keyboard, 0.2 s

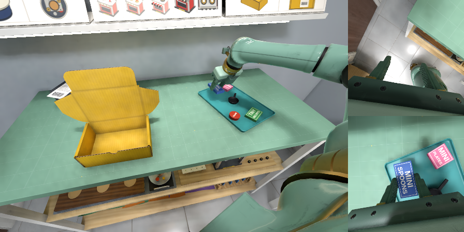R 203 372 555, -14 92 35, 93 0 37, 40. L -521 307 -43, -11 98 17, 85 1 52, 70. Base. Head -32 46. Camera 438, 0 72 70, 100 0 0

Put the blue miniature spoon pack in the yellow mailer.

R> a13 r32 s18 x9
